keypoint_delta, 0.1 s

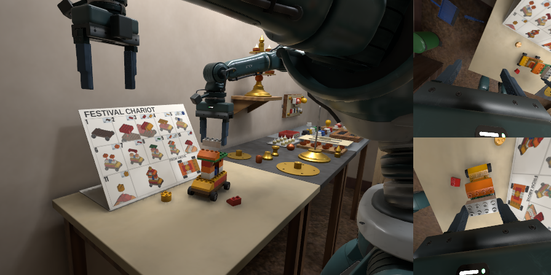R 27 173 778, 0 100 0, -88 0 48, 62. L -181 1 481, -1 100 0, 48 0 88, 88. Base. Camera 346, 1 21 98, 100 -3 0

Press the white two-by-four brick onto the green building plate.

R499505503494499503512501494 L500500500500500500500500500 B500500500
